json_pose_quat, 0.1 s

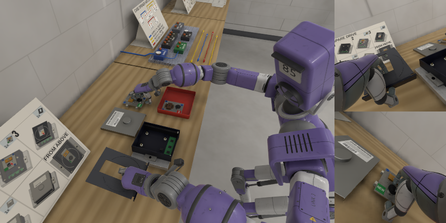R 760 -119 869, 11 -3 -99, 99 0 11, 31, tips 15 15 107, 16 78 107, 6 44 74, -10 40 66. L 588 341 950, 20 -29 -94, -98 -1 -21, 25, tips 17 -20 106, 16 -75 107, 6 -45 62, -10 -43 55. Base. Camera 411 643 1603, 18 -70 -69, -96 -28 4
{"right": {"position": [0.760, -0.119, 0.869], "rotation": [0.051, 0.705, 0.707, 0.027], "gripper": 0.031, "thumb": [0.015, 0.015, 0.107], "index": [0.016, 0.078, 0.107], "middle": [0.006, 0.044, 0.074], "ring": [-0.010, 0.040, 0.066]}, "left": {"position": [0.588, 0.341, 0.950], "rotation": [0.030, 0.688, -0.704, 0.177], "gripper": 0.025, "thumb": [0.017, -0.020, 0.106], "index": [0.016, -0.075, 0.107], "middle": [0.006, -0.045, 0.062], "ring": [-0.010, -0.043, 0.055]}, "base": [0.000, 0.000, 0.000]}

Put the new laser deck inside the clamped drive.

{"right": {"position": [0.760, -0.119, 0.867], "rotation": [0.049, 0.706, 0.706, 0.025], "gripper": 0.025, "thumb": [0.016, 0.020, 0.106], "index": [0.017, 0.073, 0.108]}, "left": {"position": [0.588, 0.340, 0.950], "gripper": 0.010, "thumb": [0.017, -0.031, 0.103], "index": [0.018, -0.064, 0.103], "ring": [-0.010, -0.042, 0.056]}}
